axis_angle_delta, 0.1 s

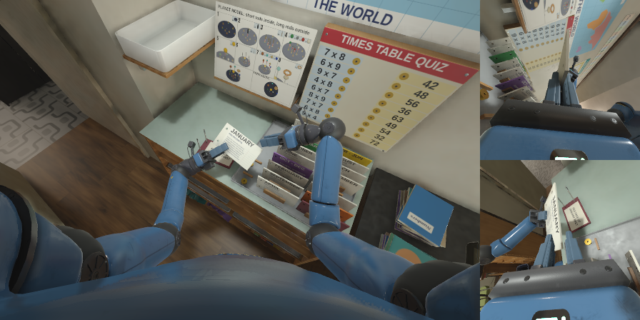R 543 -52 242, 17 82 -55, 80 -44 -41, 24. L 545 101 182, 36 -83 42, -50 20 84, 8. Base. Camera 99 6 821, 52 4 -85, 8 -100 0

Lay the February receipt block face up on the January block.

right position: 0.0 -1.4 -3.0; rotation: -0.82 -0.55 0.17 9.2
left position: 2.5 3.9 -1.4; rotation: 0.21 0.87 0.44 13.6; gripper: 0.0
base: 0.0 0.0 0.0
